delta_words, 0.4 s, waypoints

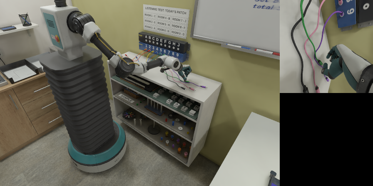R 324 657 1082, 54 82 -15, 36 -7 93, 9, tips 18 30 106, 18 64 108, 6 44 74, -10 40 66, -21 39 59. Base. Camera 1549, -2 58 81, 100 3 0

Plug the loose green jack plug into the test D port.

R right 2 down 14 near 4 tipnear 1 ccw 2 tipright 1 open 1t500501500i501500500m500500500r500500500l500500500 B500500500
